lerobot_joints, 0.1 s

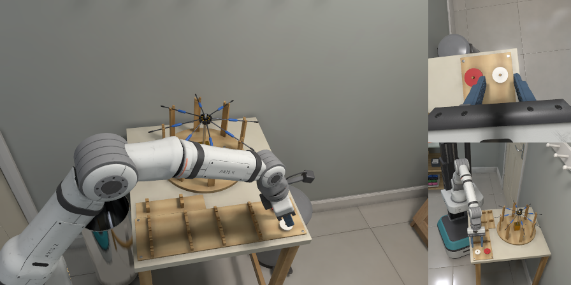R joints 7 33 83 -6 39 -164, 745 -100 69, 40 -12 -91, -33 -95 -2, 50. Torso joints 285. Camera 235 -482 880, 40 61 -69, 87 -50 6
{"j1.pos": 7.1, "j2.pos": 33.3, "j3.pos": 83.2, "j4.pos": -6.1, "j5.pos": 39.2, "j6.pos": -163.9, "grip.pos": 45, "t1.pos": 285.3}

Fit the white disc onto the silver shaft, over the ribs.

{"j1.pos": 6.7, "j2.pos": 33.6, "j3.pos": 85.5, "j4.pos": -8.2, "j5.pos": 35.2, "j6.pos": -161.6, "grip.pos": 45, "t1.pos": 285.4}
